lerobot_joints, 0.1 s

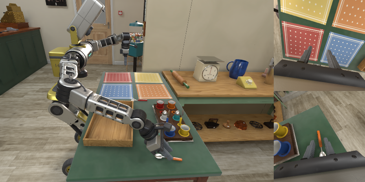R joints 84 78 -102 65 -82 32 -2, 529 -629 34, 65 -15 -74, -23 -97 0, 31. L joints 97 48 -77 119 104 -104 73, 360 171 172, 0 0 -100, 0 -100 0, 50. Torso joints 284. Base. Camera 335 -1041 543, 10 88 -46, 100 -8 4
{"right_j1.pos": 84.3, "right_j2.pos": 78.3, "right_j3.pos": -101.6, "right_j4.pos": 64.8, "right_j5.pos": -82.4, "right_j6.pos": 32.0, "right_j7.pos": -1.5, "right_grip.pos": 28, "left_j1.pos": 97.2, "left_j2.pos": 48.4, "left_j3.pos": -76.9, "left_j4.pos": 119.3, "left_j5.pos": 103.6, "left_j6.pos": -103.6, "left_j7.pos": 72.9, "left_grip.pos": 45, "t1.pos": 284.0, "forward.pos": 0.0, "left.pos": 0.0, "turn_left.pos": 0.0}

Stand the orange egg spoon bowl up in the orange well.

{"right_j1.pos": 83.3, "right_j2.pos": 77.8, "right_j3.pos": -101.6, "right_j4.pos": 64.0, "right_j5.pos": -81.3, "right_j6.pos": 31.1, "right_j7.pos": -2.4, "right_grip.pos": 28, "left_j1.pos": 97.2, "left_j2.pos": 48.4, "left_j3.pos": -76.9, "left_j4.pos": 119.3, "left_j5.pos": 103.6, "left_j6.pos": -103.6, "left_j7.pos": 72.9, "left_grip.pos": 45, "t1.pos": 284.0, "forward.pos": -0.1, "left.pos": 0.0, "turn_left.pos": 0.0}
